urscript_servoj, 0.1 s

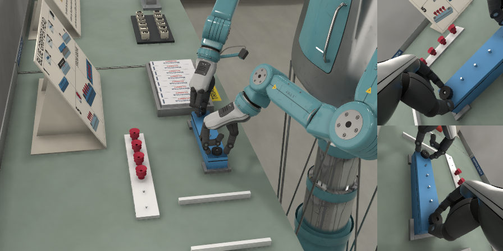R joints 41 48 -82 106 37 -36 18, 365 -133 56, 0 0 -100, 62 79 0, 11, tips 13 28 125, 17 64 125, 6 44 69. L joints 30 26 -76 107 -2 -76 73, 364 58 57, 0 0 -100, -99 10 0, 17, tips 15 -25 124, 15 -69 125, 7 -43 75. Torso joints 478. Base. Camera 645 1084 805, -17 -82 -54, -98 18 3
servoj([0.7204, 0.8328, -1.4364, 1.8494, 0.6421, -0.6207, 0.3179]) # right
rq_move(226) # right
set_thumb([0.013, 0.028, 0.125]) # right
set_index([0.017, 0.064, 0.125]) # right
set_middle([0.006, 0.044, 0.069]) # right
servoj([0.5231, 0.4521, -1.3313, 1.8633, -0.0342, -1.3300, 1.2787]) # left
rq_move(211) # left
set_thumb([0.015, -0.025, 0.124]) # left
set_index([0.015, -0.069, 0.125]) # left
set_middle([0.007, -0.043, 0.075]) # left
set_torso([0.478])
set_base([0.000, 0.000, 0.0000])

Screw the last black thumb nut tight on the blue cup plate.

servoj([0.7196, 0.8325, -1.4357, 1.8505, 0.6398, -0.6236, 0.3205]) # right
rq_move(224) # right
set_thumb([0.017, 0.027, 0.124]) # right
set_index([0.015, 0.067, 0.125]) # right
set_middle([0.006, 0.044, 0.068]) # right
rq_move(210) # left
set_thumb([0.016, -0.024, 0.124]) # left
set_index([0.016, -0.069, 0.125]) # left
